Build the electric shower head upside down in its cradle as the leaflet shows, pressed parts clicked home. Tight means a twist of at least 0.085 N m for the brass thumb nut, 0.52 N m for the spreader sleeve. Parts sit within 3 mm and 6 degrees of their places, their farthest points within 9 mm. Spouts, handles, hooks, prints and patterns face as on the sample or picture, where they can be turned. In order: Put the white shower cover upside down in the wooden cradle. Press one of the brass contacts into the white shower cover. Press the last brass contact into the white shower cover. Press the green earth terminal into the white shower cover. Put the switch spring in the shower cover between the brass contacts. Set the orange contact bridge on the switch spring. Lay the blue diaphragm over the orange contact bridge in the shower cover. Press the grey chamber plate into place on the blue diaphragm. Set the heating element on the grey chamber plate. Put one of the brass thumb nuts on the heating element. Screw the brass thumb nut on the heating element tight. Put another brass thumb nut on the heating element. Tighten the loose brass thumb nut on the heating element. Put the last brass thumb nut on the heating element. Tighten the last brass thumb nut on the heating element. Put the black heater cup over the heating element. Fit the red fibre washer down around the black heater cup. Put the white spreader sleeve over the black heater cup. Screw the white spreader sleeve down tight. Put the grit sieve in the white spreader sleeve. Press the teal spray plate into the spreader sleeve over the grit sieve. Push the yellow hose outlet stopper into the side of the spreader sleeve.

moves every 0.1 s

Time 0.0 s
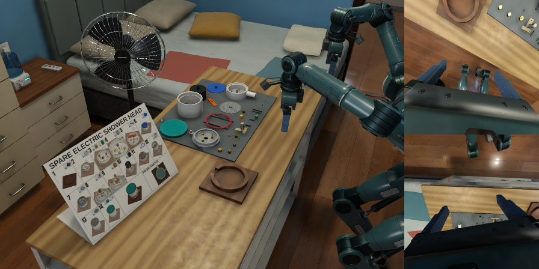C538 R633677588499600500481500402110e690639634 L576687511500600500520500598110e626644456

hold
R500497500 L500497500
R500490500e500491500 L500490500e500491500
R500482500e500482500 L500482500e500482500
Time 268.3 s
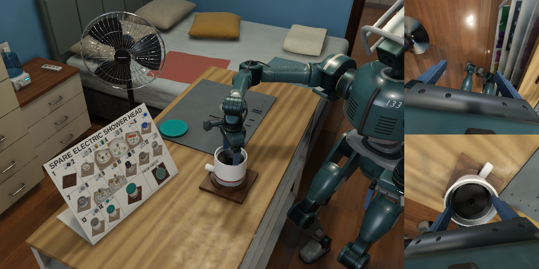C538 R530717499499600501480499598090e551672570 L629693410500600500423500564110e704640409

R501502499499554501500
R500502499499554501500
R500502499498554501500e500497502
R500502499499554501500
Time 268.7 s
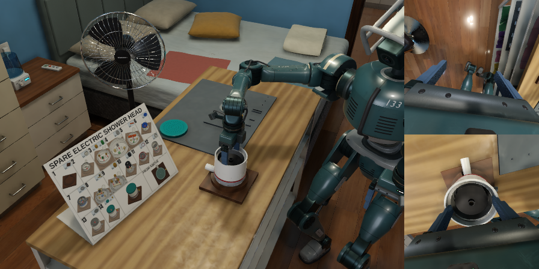C538 R530717499500600501554500584090e551672570 L629693410500600500423500564110e704639409

R500502499499553501500
R499502499499554501500
R499502499499555502500
R499502499499551502500
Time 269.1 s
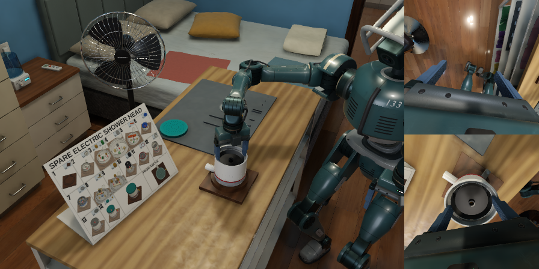C538 R530717499500600501598500522091e551672570 L629693410500600500423500564110e704639409

R499502499499532502500
R499502499500513502500
hold
hold
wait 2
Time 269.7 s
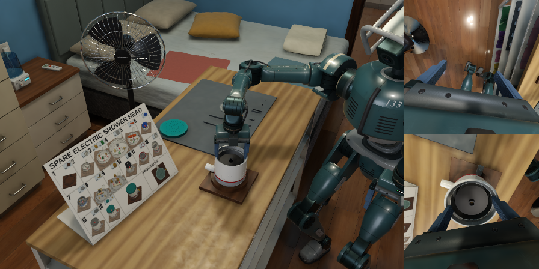C538 R531717499500600501600500503091e551672570 L629693410500600500423500564110e704639409

R498500499500500501490
R498499499500496501500
R499499499500476502500
R501500499500455501500
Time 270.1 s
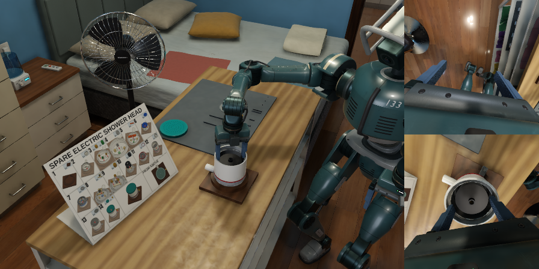C538 R530717499499600501599501517081e551672570 L629693410500600500423500564110e704639409

R500501500500444500500
R500501500500442500500
R500500500500442500500
R500500500500442500500
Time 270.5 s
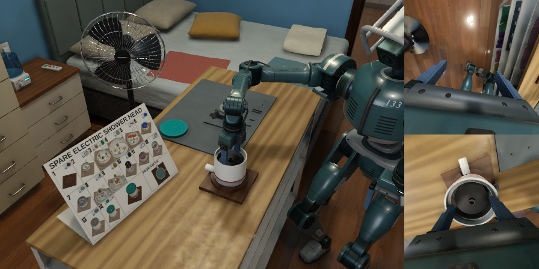C538 R530717499499600500545500589081e551672570 L629693410500600500423500564110e704639409

R500500500501441500500
R500500500501441500500
R500500500500441500500
R500500500500441500500e500497501
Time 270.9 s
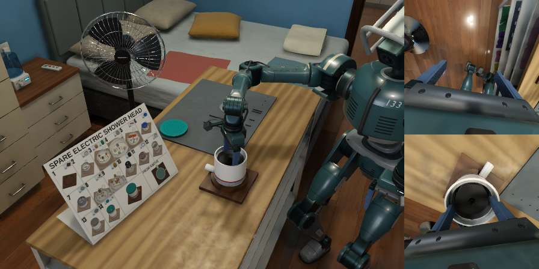C538 R530717499499600500462500592081e551673570 L629693410500600500423500564110e704639409

R500500500500441500500
R500500500501441500500
R500501500501442500500
R500500500500442500500
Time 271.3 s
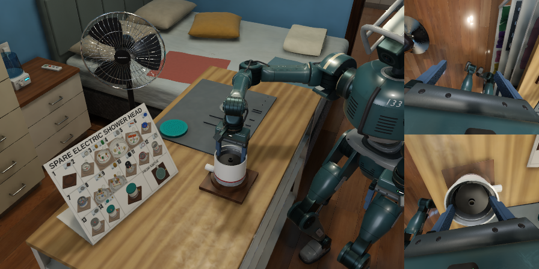C538 R530717499499600500409499541081e551672570 L629693410500600500423500564110e704639409

R500500500500442500500
R500500500501442500500
R500500500501441500500
R500500500501441500500
